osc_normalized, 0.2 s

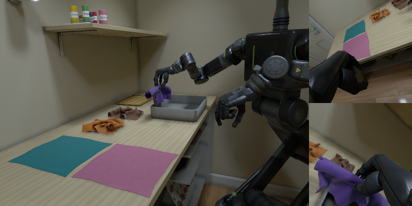R 479 -354 978, 33 -20 -92, 69 -62 38, 11, tips 15 24 125, 23 50 125, 3 50 127, -13 56 121, -28 49 109. L 426 243 942, 3 -14 -99, -90 42 -8, 19, tips 15 -23 124, 16 -70 125, 6 -43 74, -10 -40 66, -21 -39 59. Base. Camera 863 859 1191, -28 -93 -24, -96 29 -2

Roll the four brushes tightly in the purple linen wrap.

[-0.011, -0.008, 0.002, 0.003, -0.003, 0.000, 1.00, 0.000, 0.000, 0.000, 0.000, 0.000, 0.000, 0.000, 0.000, 0.000, 0.000, 0.000, 0.000, 0.000, 0.000, 0.000, -0.010, -0.008, 0.007, 0.003, -0.003, 0.000, 0.60, 0.000, 0.000, 0.000, 0.000, 0.000, 0.000, 0.000, 0.000, 0.000, 0.000, 0.000, 0.000, 0.000, 0.000, 0.000, -0.083, -0.244, 0.162]
